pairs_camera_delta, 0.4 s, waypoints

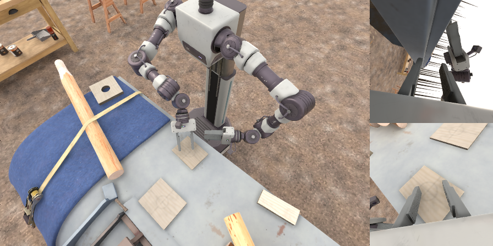R 7 124 912, 12 99 12, -99 12 0, 50. L 99 60 976, -100 -4 9, -6 -52 -85, 40. Camera 875, -6 -52 -85

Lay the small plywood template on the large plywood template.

R: position x=+1 y=+9 z=+17 rotation rx=-0.2 ry=+0.0 rz=-0.1 | L: position x=+0 y=+0 z=+0 rotation rx=+0.1 ry=+0.0 rz=+0.0
